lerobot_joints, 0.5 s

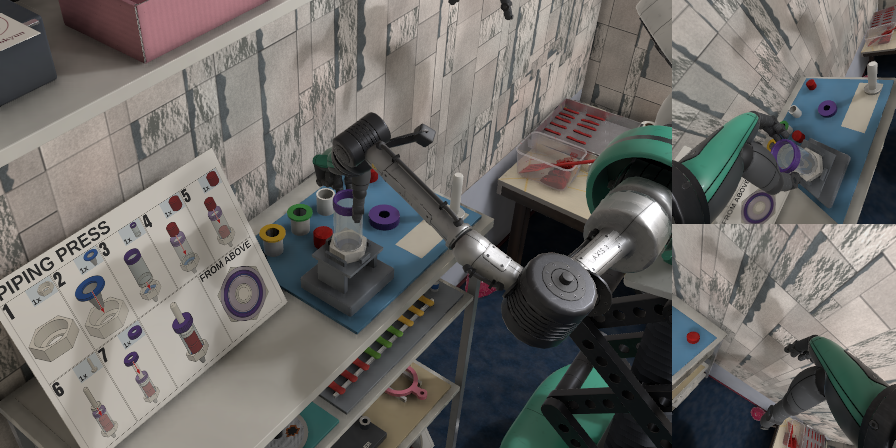R joints 120 38 -74 100 -101 98 -121, 514 -97 324, 0 0 -100, 100 0 0, 96, tips 15 -12 123, 21 106 124, 4 106 125, -13 107 122, -28 104 102. L joints 10 91 16 101 111 -74 -26, 466 401 195, -1 -1 -100, -79 61 0, 55, tips 14 -11 124, 24 -81 125, 7 -81 126, -10 -42 57, -22 -42 52. Torso joints 219. Camera -134 1256 1051, 45 -61 -66, -81 -59 -1
{"right_j1.pos": 119.9, "right_j2.pos": 38.0, "right_j3.pos": -73.8, "right_j4.pos": 100.0, "right_j5.pos": -101.2, "right_j6.pos": 98.2, "right_j7.pos": -120.5, "right_grip.pos": 100, "right_thumb_x.pos": 15.0, "right_thumb_y.pos": -12.0, "right_thumb_z.pos": 123.1, "right_index_x.pos": 21.1, "right_index_y.pos": 105.6, "right_index_z.pos": 124.2, "right_middle_x.pos": 4.0, "right_middle_y.pos": 106.3, "right_middle_z.pos": 125.3, "right_ring_x.pos": -12.5, "right_ring_y.pos": 106.7, "right_ring_z.pos": 121.6, "right_little_x.pos": -28.1, "right_little_y.pos": 104.4, "right_little_z.pos": 102.2, "left_j1.pos": 10.4, "left_j2.pos": 91.1, "left_j3.pos": 16.3, "left_j4.pos": 100.9, "left_j5.pos": 110.9, "left_j6.pos": -74.1, "left_j7.pos": -25.6, "left_grip.pos": 57, "left_thumb_x.pos": 14.4, "left_thumb_y.pos": -11.3, "left_thumb_z.pos": 124.1, "left_index_x.pos": 23.8, "left_index_y.pos": -80.9, "left_index_z.pos": 125.2, "left_middle_x.pos": 6.8, "left_middle_y.pos": -81.3, "left_middle_z.pos": 125.5, "left_ring_x.pos": -10.1, "left_ring_y.pos": -42.1, "left_ring_z.pos": 56.6, "left_little_x.pos": -21.8, "left_little_y.pos": -41.5, "left_little_z.pos": 51.5, "t1.pos": 219.0}

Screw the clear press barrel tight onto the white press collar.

{"right_j1.pos": 119.8, "right_j2.pos": 38.0, "right_j3.pos": -73.9, "right_j4.pos": 100.1, "right_j5.pos": -101.4, "right_j6.pos": 98.1, "right_j7.pos": -120.5, "right_grip.pos": 100, "right_thumb_x.pos": 14.9, "right_thumb_y.pos": -12.0, "right_thumb_z.pos": 123.1, "right_index_x.pos": 21.1, "right_index_y.pos": 105.6, "right_index_z.pos": 124.2, "right_middle_x.pos": 3.9, "right_middle_y.pos": 106.3, "right_middle_z.pos": 125.3, "right_ring_x.pos": -12.6, "right_ring_y.pos": 106.7, "right_ring_z.pos": 121.6, "right_little_x.pos": -28.2, "right_little_y.pos": 104.3, "right_little_z.pos": 102.2, "left_j1.pos": 7.9, "left_j2.pos": 93.5, "left_j3.pos": 19.7, "left_j4.pos": 118.7, "left_j5.pos": 72.9, "left_j6.pos": -82.7, "left_j7.pos": 53.9, "left_grip.pos": 63, "left_thumb_x.pos": 15.3, "left_thumb_y.pos": -9.0, "left_thumb_z.pos": 124.1, "left_index_x.pos": 23.9, "left_index_y.pos": -84.6, "left_index_z.pos": 125.2, "left_middle_x.pos": 6.8, "left_middle_y.pos": -84.2, "left_middle_z.pos": 125.5, "left_ring_x.pos": -10.0, "left_ring_y.pos": -41.0, "left_ring_z.pos": 64.5, "left_little_x.pos": -21.7, "left_little_y.pos": -40.3, "left_little_z.pos": 57.6, "t1.pos": 219.7}
